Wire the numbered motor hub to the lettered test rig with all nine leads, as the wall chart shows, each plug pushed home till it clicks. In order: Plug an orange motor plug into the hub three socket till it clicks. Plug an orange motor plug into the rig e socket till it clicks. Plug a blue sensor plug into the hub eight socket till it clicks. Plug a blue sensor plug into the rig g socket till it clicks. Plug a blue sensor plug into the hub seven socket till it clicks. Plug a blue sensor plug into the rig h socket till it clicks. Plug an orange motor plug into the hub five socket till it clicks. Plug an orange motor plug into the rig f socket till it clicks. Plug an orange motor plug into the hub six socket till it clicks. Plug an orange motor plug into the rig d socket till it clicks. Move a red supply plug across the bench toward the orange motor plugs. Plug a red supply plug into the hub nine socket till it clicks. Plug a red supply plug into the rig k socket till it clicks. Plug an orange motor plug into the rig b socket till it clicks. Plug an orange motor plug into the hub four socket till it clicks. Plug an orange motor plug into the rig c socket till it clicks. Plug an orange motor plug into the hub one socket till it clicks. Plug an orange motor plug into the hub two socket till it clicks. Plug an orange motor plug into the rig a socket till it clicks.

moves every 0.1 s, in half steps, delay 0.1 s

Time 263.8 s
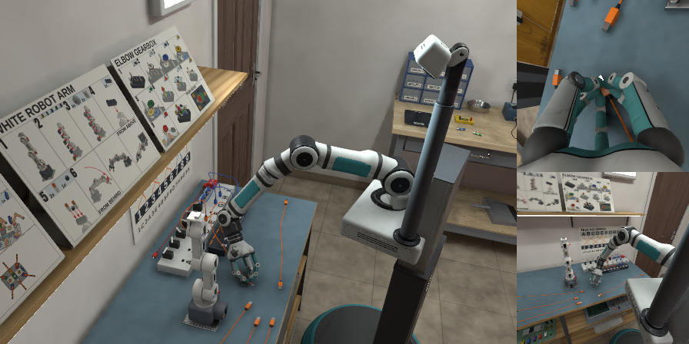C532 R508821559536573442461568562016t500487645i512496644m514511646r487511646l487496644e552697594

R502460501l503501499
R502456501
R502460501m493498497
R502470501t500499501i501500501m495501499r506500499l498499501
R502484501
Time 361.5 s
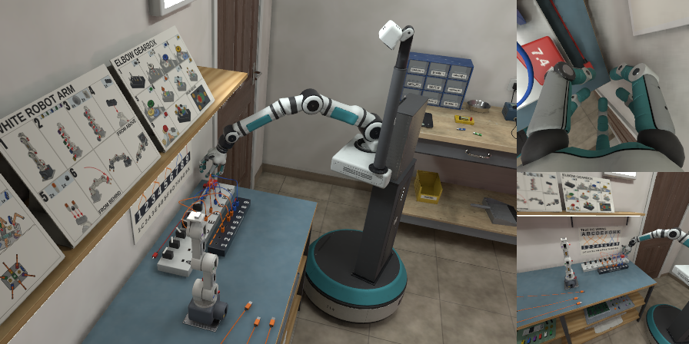C532 R452806728455589503498495600045t500469646i529491647m518525647r482525647l471491646e574709736

R482506495502502490500
R479520494501502487500
R478530496501502487500
R486532499501500492500
R496530499501500496500
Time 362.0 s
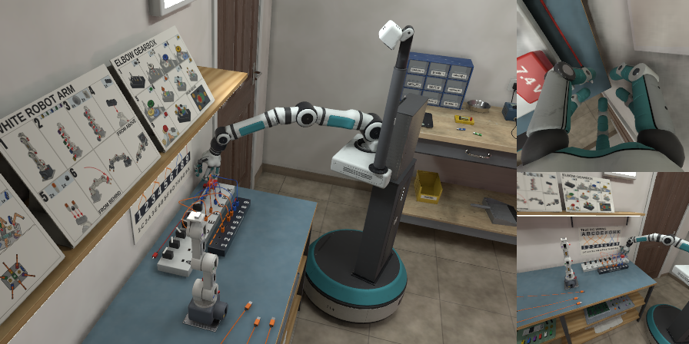C532 R447813726464593505498494600045t500469646i529491647m518525647r482525647l471491646e568729735

R500524500
R502520501
R504516501
R504512501
R504510501
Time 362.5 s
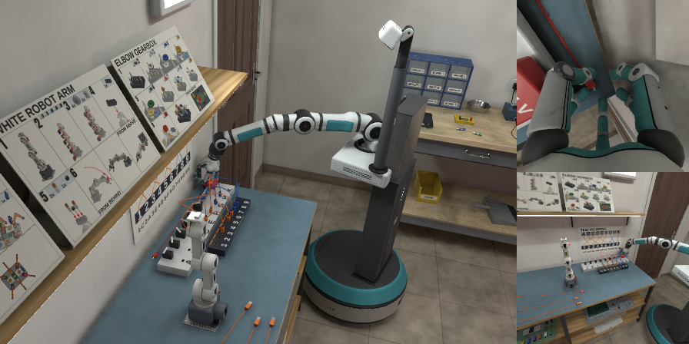C532 R447819726465593505498494600045t500469646i529491647m518525647r482525647l471491646e567735735

R506504502500502500500
R507500505502504501500
R506498507504504500500
R507498509505504498500
R511500511503504497500
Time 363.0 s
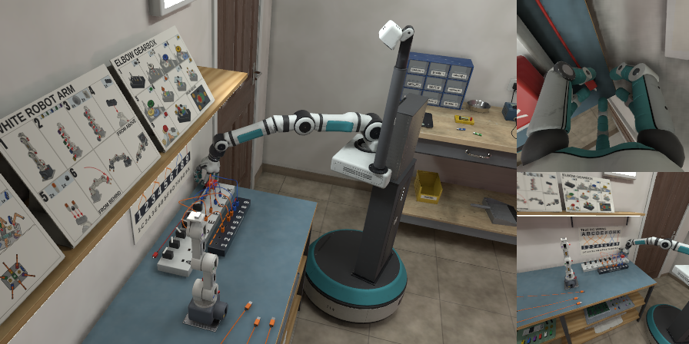C532 R447820728466594508501492600046t500469646i529491647m518525647r482525647l471491646e567736735

R512498513501506496500
R513498516501508496500
R517500517500510494500
R519498518498512493500
R519500516497514492500
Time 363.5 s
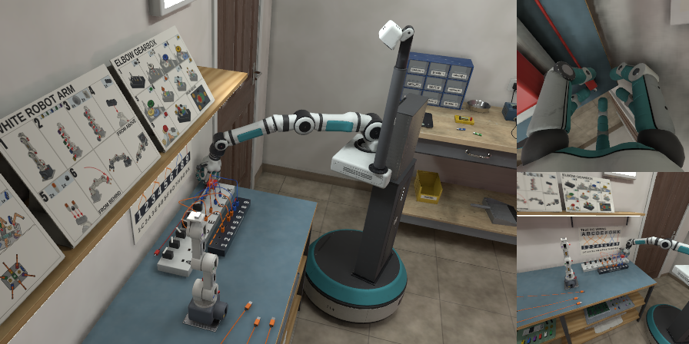C532 R451820732472595511511492599046t500469646i529491647m518525647r482525647l471491646e567735736

R521500512497514492500
R522500511497512492500
R519498507497510492500
R515498506498508495500
R513500505499506497500
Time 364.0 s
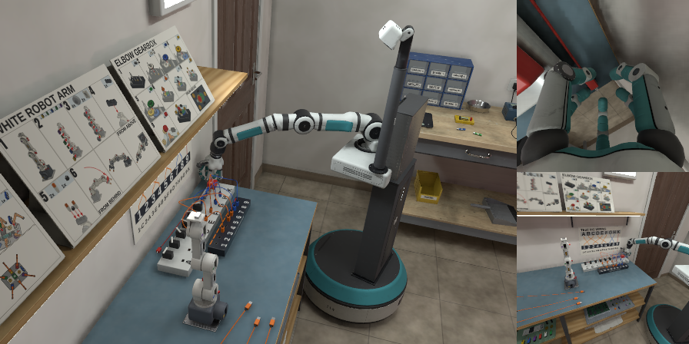C532 R455820734479597510520494598045t500469646i529491647m518525647r482525647l471491646e567735737

R509492504498500499500t500500501
R506482500497494501500
R503476499495488507500
R503474497492480510500
R505476498487474510500t500500499
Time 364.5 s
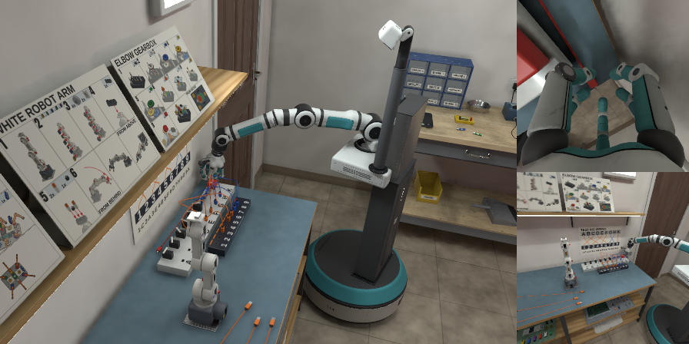C532 R455816734474596503509500600045t500469647i529491647m518525647r482525647l471490646e569725739

R506480496487470512500
R506484496486468514500
R506486496486468514500
R505490498484468513500
R506492496484466513500
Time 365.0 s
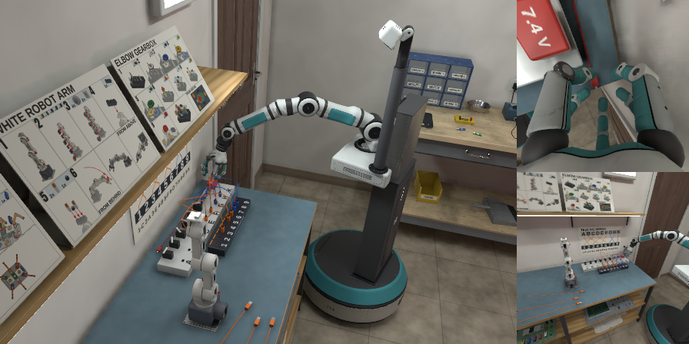C532 R456813732465591481478512597045t500469646i529491647m518525647r482525647l471491646e571714744

R507494498486466514500
R506494496486466514500
R505496498487468512500
R506498496485468511500
R505500498484466513500
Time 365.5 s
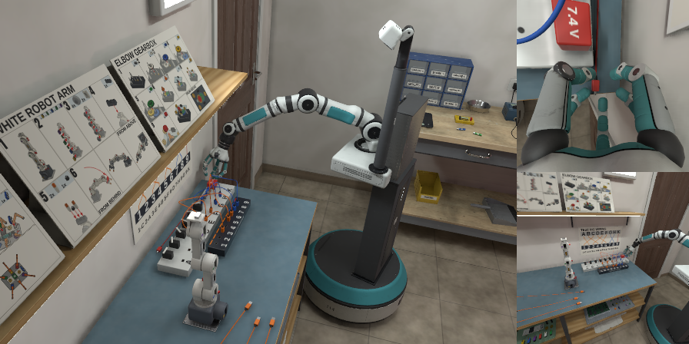C532 R457812730463584460451519585046t500469646i529491647m518525647r482525647l471490646e571714750

R505500498486466514500
R505500498487470512500
R506502496487472512500
R505500498490478509500
R504500500493486506500
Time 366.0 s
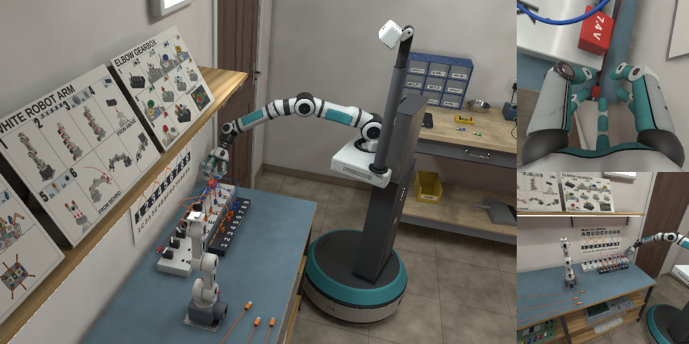C532 R457813729468575442428521566046t500469646i529491647m518525647r482525647l471491646e569722755

R503498499496492505500
hold
hold
hold
R500502500498496499500
R496506500498492499500
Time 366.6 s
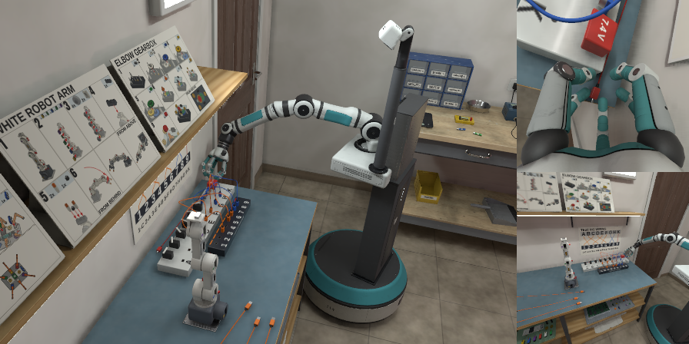C532 R457813728469573439425521563046t500469646i529491647m518525647r482525647l471490646e569725756

R496516500498492499500
R496520499497492501500
R500520500
R502514501t500501500i498500500m499499500r501498500l501500500
R503508503t500504500i495502500m497496500r503495500l504502500
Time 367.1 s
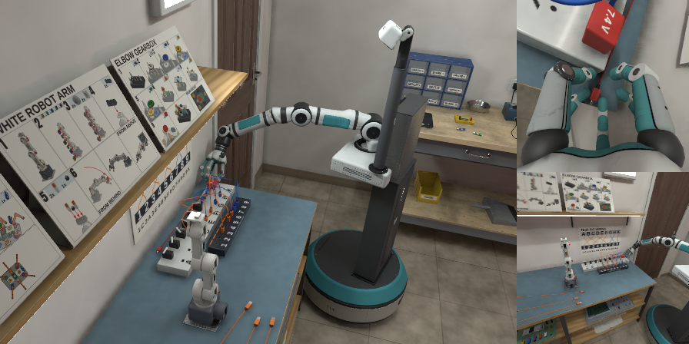C532 R456818728473572436422522558045t500469646i529491647m518525647r482525647l471491646e567736757

R505508504t500508500i492503500m495493500r505493500l508503500
R505506504t500510500i490503500m493491500r506491500l510504500
Rt500511500i489504500m493490500r506491500l510504500
R504502501t500503500i498500499m499499499r500498499l500501499
R505502504t500500499i497501497m498498497r501496497l503503497
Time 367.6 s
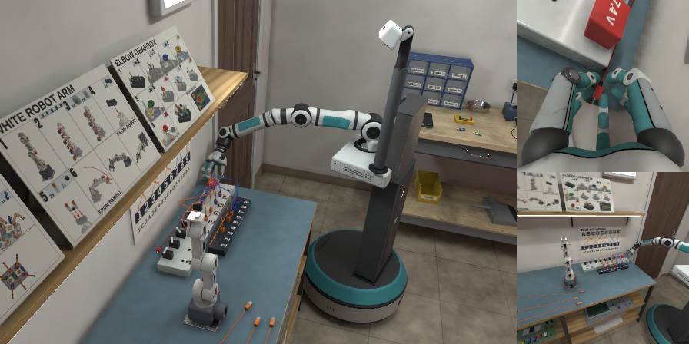C532 R456820729473572436422522558023t500481646i518494647m511515647r490518648l481492647e567737757

R505502504t500499498i497501496m498498496r501495496l503504496
R505502504
R505500504r500495498
R505500504l501504499
R505502504
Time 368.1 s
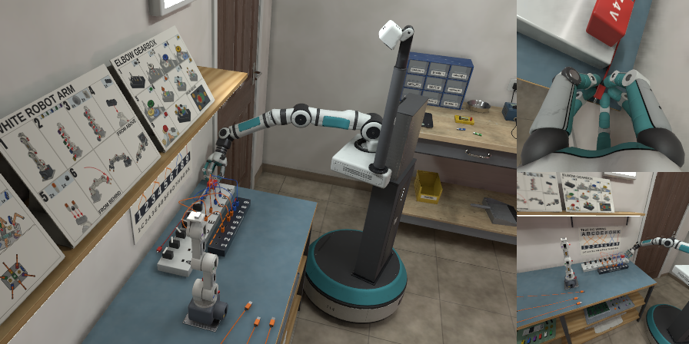C532 R456821730473572436422522558020t500481644i515495643m509513643r492517645l484491644e567737758

R505502504
Rr498496499
R502498501
R502486501
R503474499
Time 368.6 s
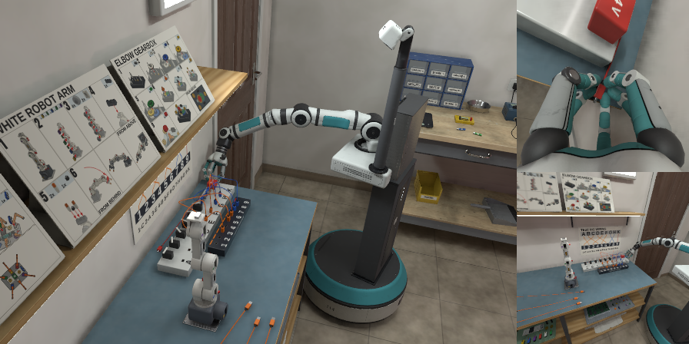C532 R457821731473572436422522558019t500481644i515495643m509513643r493516644l484491644e567736758

R503458499
R504452500
R504458501
R504470501
R503484499
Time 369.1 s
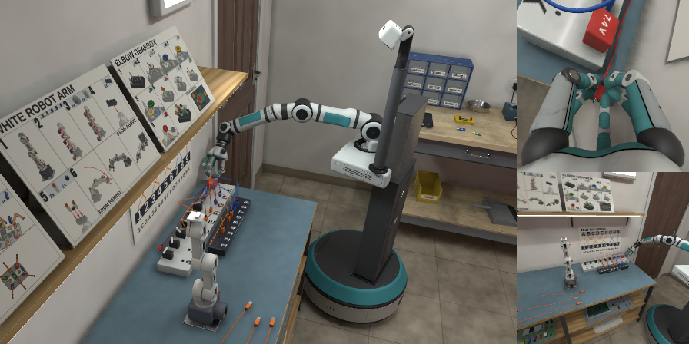C532 R457812731473572436422522558020t500481644i515495643m509513643r492517645l483491644e568729758

R503492499
hold
hold
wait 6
R503482503
R504466506500502500500
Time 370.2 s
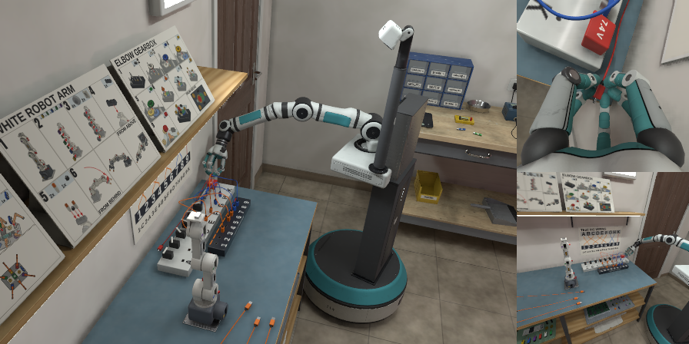C532 R457809731473572436422522558020t500481644i515495643m509513643r492517645l483491644e569728758

R506452507499504502500
R506444507499504502500
R505430510499506502500
R508422512497508501500
R509412514497512503500
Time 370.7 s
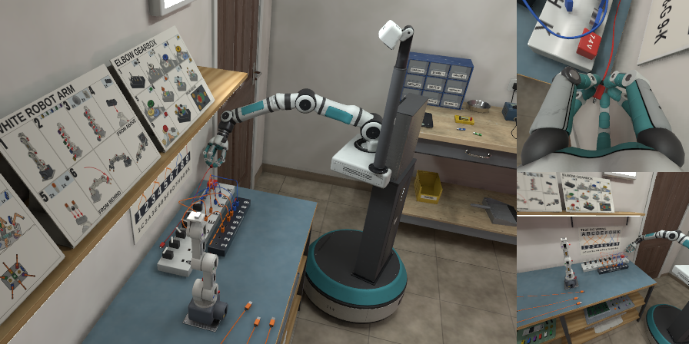C532 R457791733467570437425522563020t500481644i515495643m509513643r492517645l483491644e572714758

R511408515497512503500
R511406515497514503500
R511408517495516502500
R512406518495516502500
R515406517497516503500
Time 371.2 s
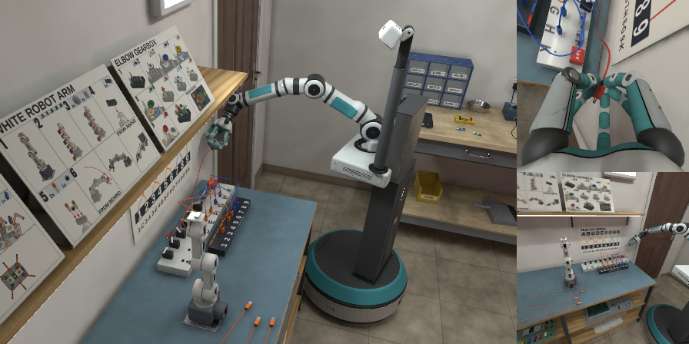C532 R459768738458567439434522571020t500481644i515495643m509513643r492517645l483491644e582695759

R516406515497516503500
R516408515497516503500
R514408514497516503500
R516406515497516503500
R516406515497514503500
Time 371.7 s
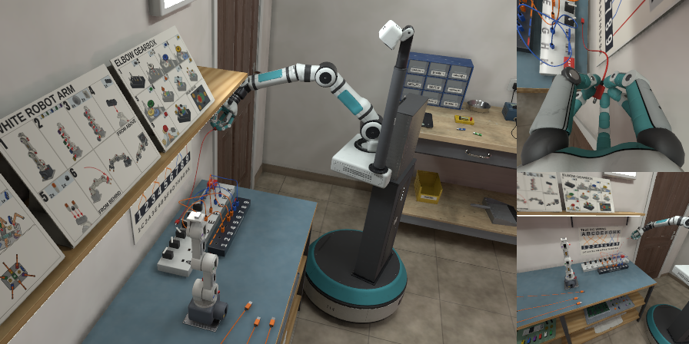C532 R462743741447564445445523580020t500481644i515495643m509513643r492517645l483491644e594680758

R516406515496514505500
R516408513497514503500
R517406511497512503500
R517406511497512503500
R517406511497512503500
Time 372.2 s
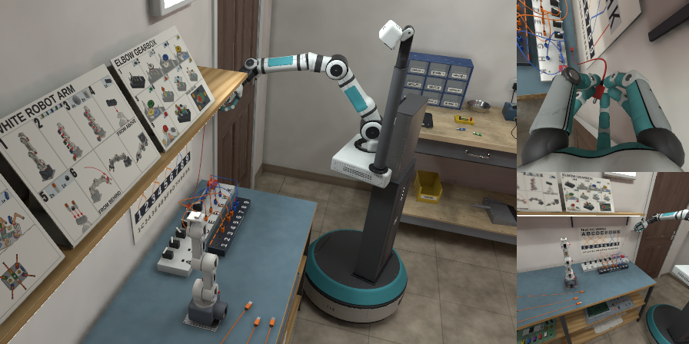C532 R466718745438561450455524586020t500481644i515495643m509513643r492517645l483491644e605671756

R515406510497510503500
R514406508499508504500
R512406507499508504500
R515406506497510503500
R518406509497510503500
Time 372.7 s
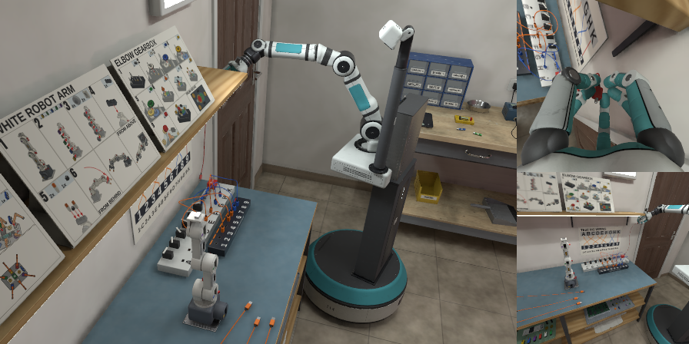C532 R469693747432558455462525589020t500481644i515495643m509513643r492517645l482491644e611667755

R524408509499512502500
R534416513500518500500
R543426517501524498500
R550448521501528496500
R551468522502530494500
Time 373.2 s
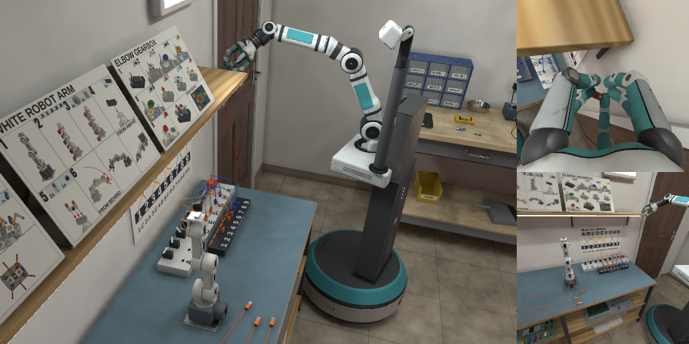C532 R478673752425558468480525595020t500481644i515495643m509513643r492517645l482491644e622662753

R549482523500532494500
R548488525500532494500
R548492525502532494500
R549494523502532494500
R546494524500532496500
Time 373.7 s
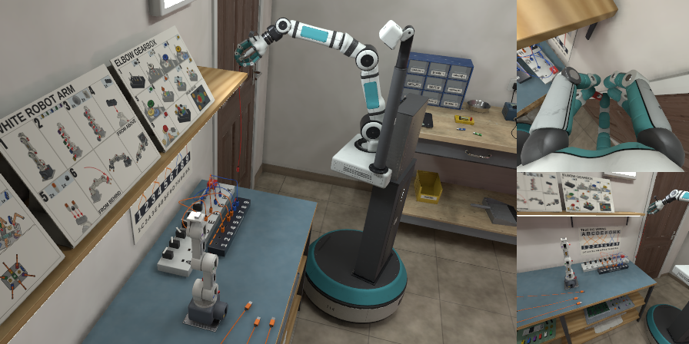C532 R490670759422563492510525596020t500481644i515495643m509513643r492517645l482491644e636657749

R546496526500532496500
R547498529500532494500
R547498529500532494500
R546500531500532496500
R547500533500532496500
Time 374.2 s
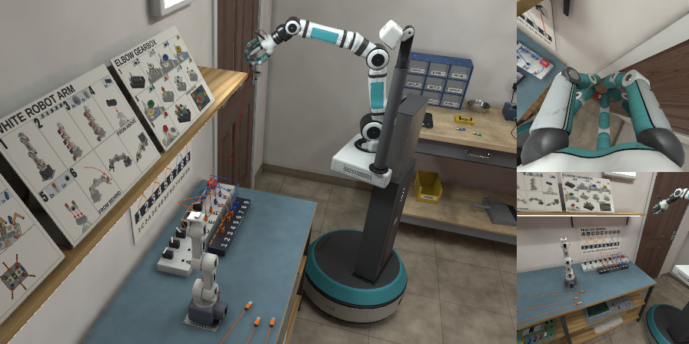C532 R502671767426566514539524589020t500481644i515495643m509513643r492517645l482491644e646656747

R546500535500532496500
R546500535500532496500
R546498535500532496500
R546500537500532496500
R545502539500532496500
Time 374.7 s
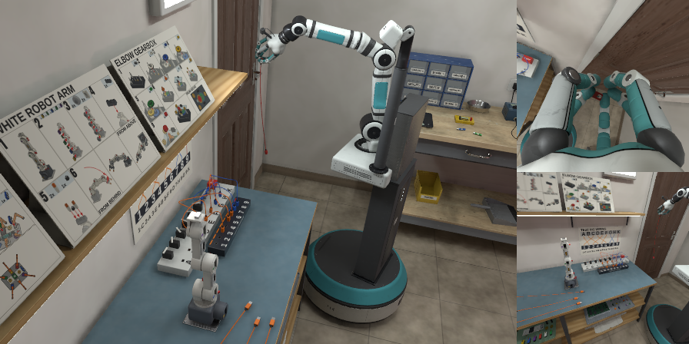C532 R515671778437569537567523571020t500481644i515495643m509513643r492517645l482491644e652655746

R547502540500532496500
R546500541497532497500
R544500541497532497500
R539500537499528497500
R535500531501524498500
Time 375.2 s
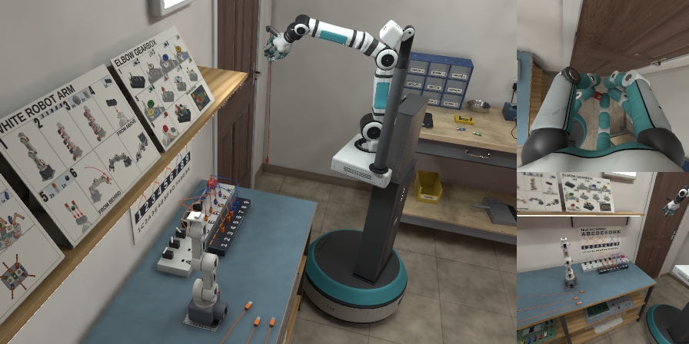C532 R527672789452571551584522549020t500481644i515495643m509513643r492517645l482491644e654655746

R529500526501518498500
R522500521499514497500
R519500518499512497500
R516500515500510500500
R511498511500506500500
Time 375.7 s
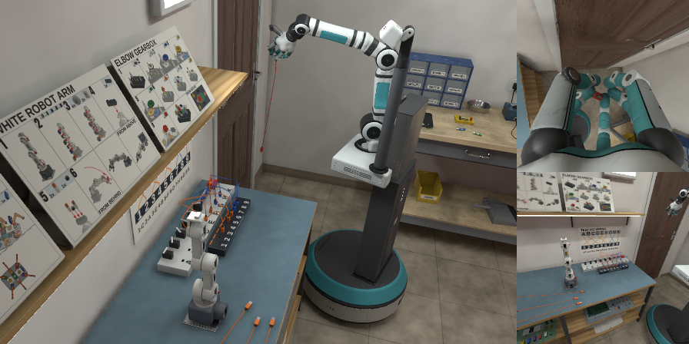C532 R532672794458572556589521539020t500481644i515495643m509513643r492517645l482491644e655655746

hold
hold
hold
hold
hold
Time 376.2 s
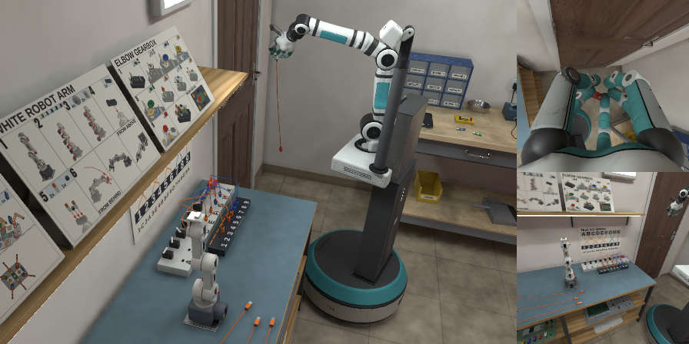C532 R532672794459572556590521538020t500481644i515495643m509513643r492517645l482491644e655655746

R502500501
hold
hold
hold
hold
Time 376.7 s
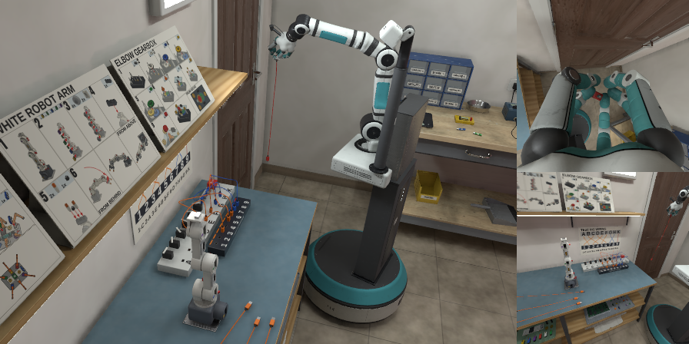C532 R532672794459572556590521538020t500481644i515495643m509513643r492517645l482491644e655655746

hold
hold
hold
hold
hold
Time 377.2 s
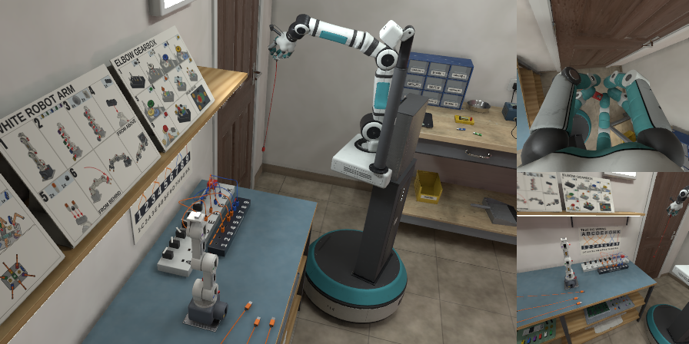C532 R532672794459572556590521538020t500481644i515495643m509513643r492517645l482491644e655655746

hold
hold
hold
hold
hold
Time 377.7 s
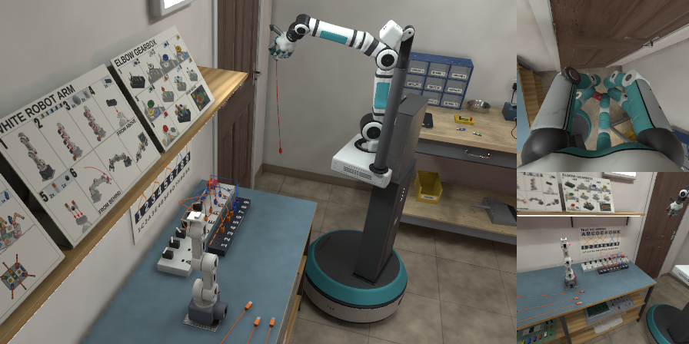C532 R532672794459572556590521538020t500481644i515495643m509513643r492517645l482491644e655655746

hold
hold
hold
hold
hold
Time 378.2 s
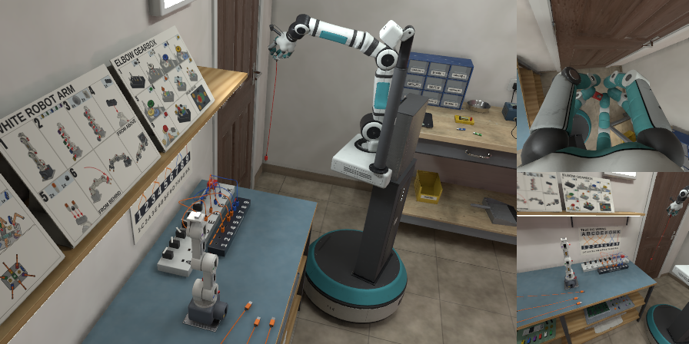C532 R532672794459572556590521538020t500481644i515495643m509513643r492517645l482491644e655655746

hold
hold
hold
hold
hold
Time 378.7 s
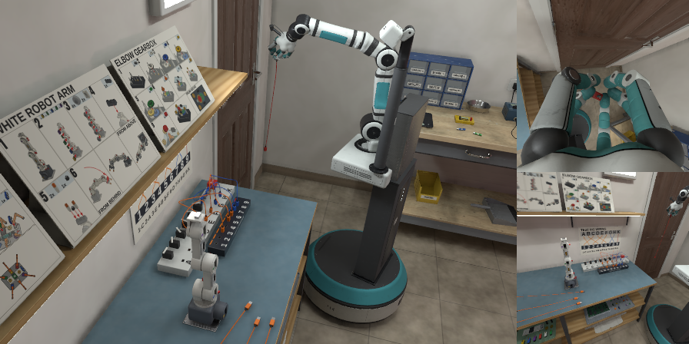C532 R532672794459572556590521538020t500481644i515495643m509513643r492517645l482491644e655655746

hold
hold
hold
hold
hold
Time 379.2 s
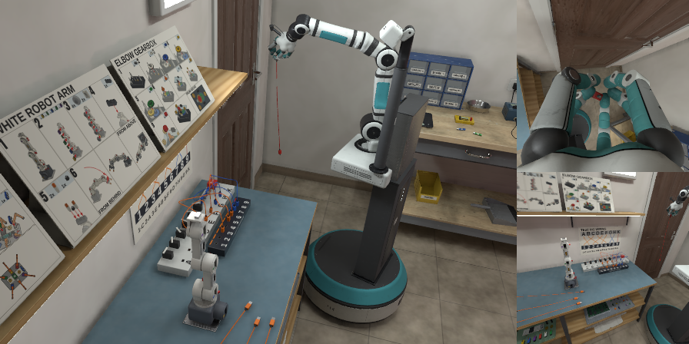C532 R532672794459572556590521538020t500481644i515495643m509513643r492517645l482491644e655655746

hold
hold
hold
hold
hold
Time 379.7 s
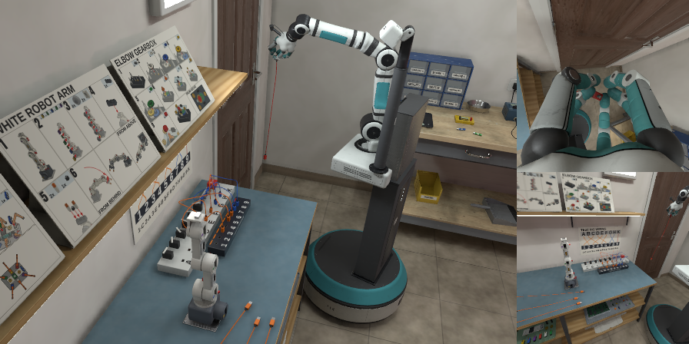C532 R532672794459572556590521538020t500481644i515495643m509513643r492517645l482491644e655655746

hold
hold
hold
hold
hold
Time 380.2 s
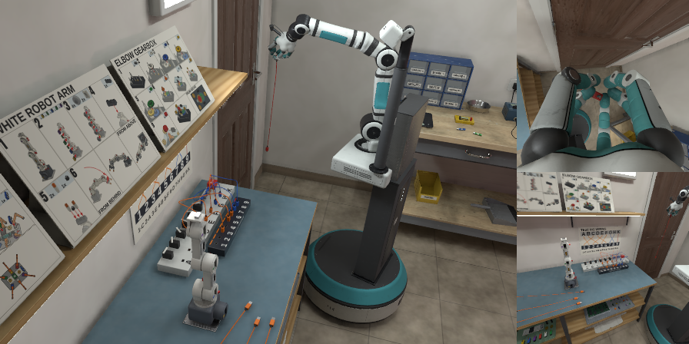C532 R532672794459572556590521538020t500481644i515495643m509513643r492517645l482491644e655655746

hold
hold
hold
hold
hold
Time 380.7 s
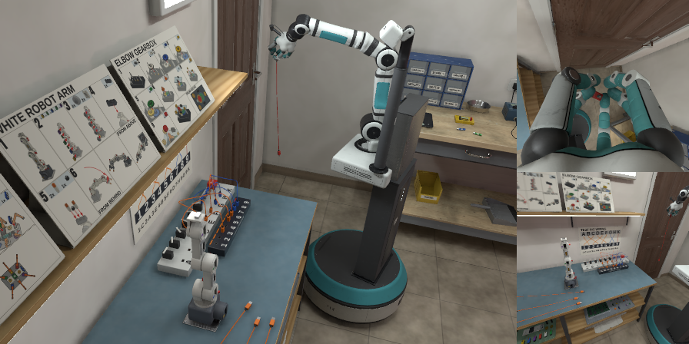C532 R532672794459572556590521538020t500481644i515495643m509513643r492517645l482491644e655655746

hold
hold
hold
hold
hold
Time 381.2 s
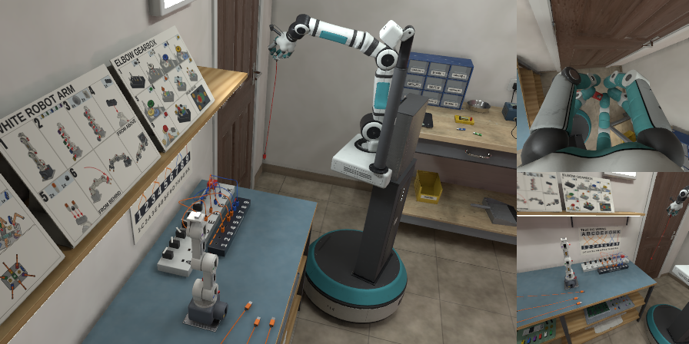C532 R532672794459572556590521538020t500481644i515495643m509513643r492517645l482491644e655655746

hold
B499501500
B494505500
B486512500
B478519500
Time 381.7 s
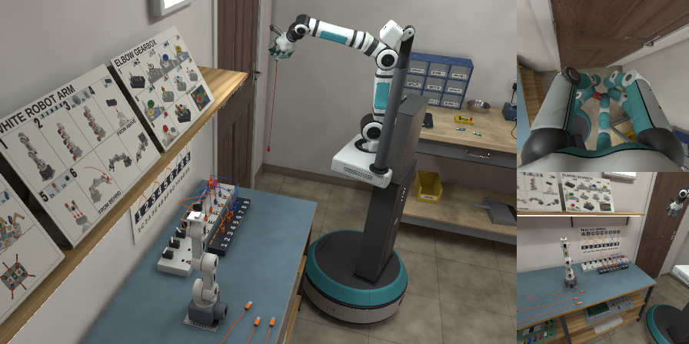C532 R533673792459572556590521538020t500481644i515495643m509513643r492517645l482491644e656655742

B472525500
B467529500
B463532500
B461534500
B460534500
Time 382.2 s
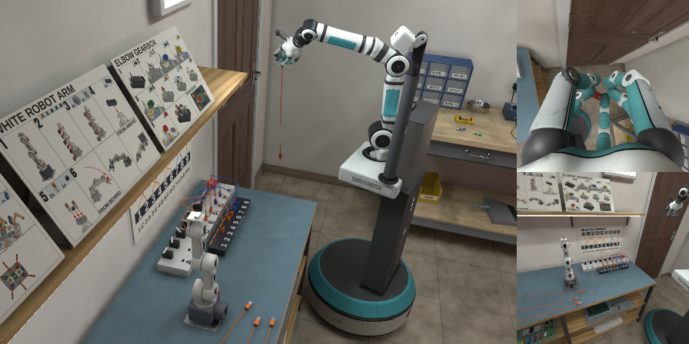C532 R539672767459572556590521538020t500481644i515495643m509513643r492517645l482491644e662655719

B462532500
B466530500
B470526501
B476521501
B484514500
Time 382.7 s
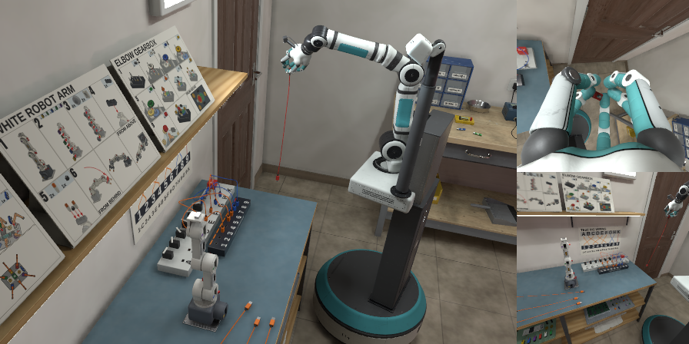C532 R546672744459572556590521539020t500481644i515495643m509513643r492517645l482491644e669655697

B492507500
hold
B500501500
B500502499
B499504500
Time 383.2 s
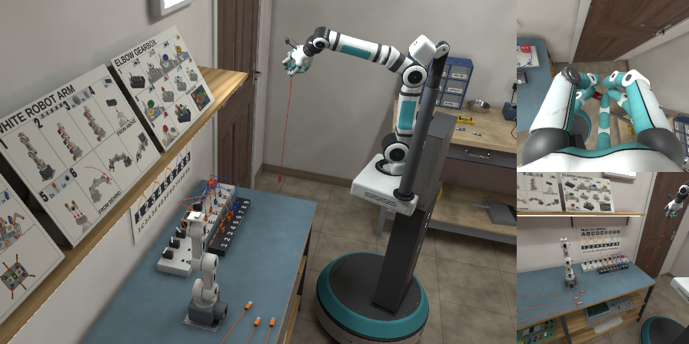C532 R546672742459572556590521538020t500481644i515495643m509513643r492517645l482491644e669655694

B498505500
B498506500
B498507500
B498508500
B498509500
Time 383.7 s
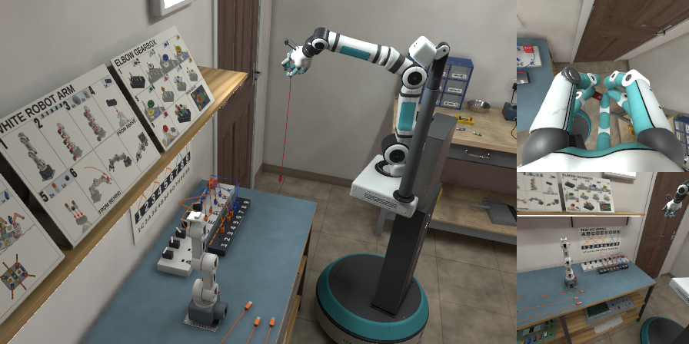C532 R545672738459572556590521538020t500481644i515495643m509513643r492517645l482491644e668655690

B498509500
B498509500
B497510500
B497510500
B497510500
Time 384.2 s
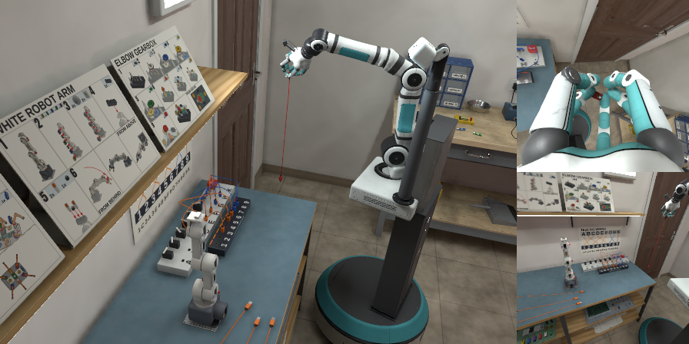C532 R543672732459572556590521538020t500481644i515495643m509513643r492517645l482491644e666655685

B498510500
B498510500
B497509500
B497509499
B498508499
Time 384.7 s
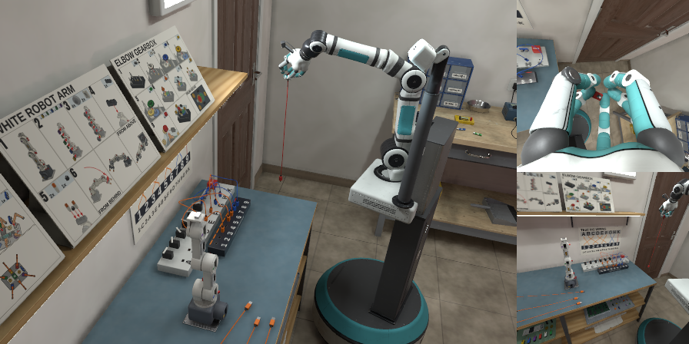C532 R542672728459572556590521538020t500481644i515495643m509513643r492517645l482491644e665655680

B499507500
B499506500
B499505500
B499503500
B499502500
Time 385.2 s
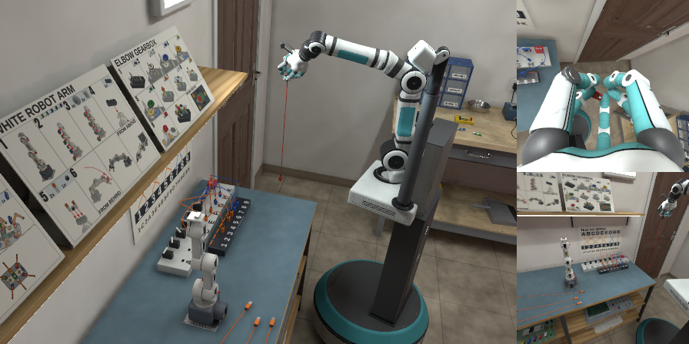C532 R541672725459572556590521538020t500481644i515495643m509513643r492517645l482491644e664655677

hold
B499504500
B496513500
B493525500
B491534500
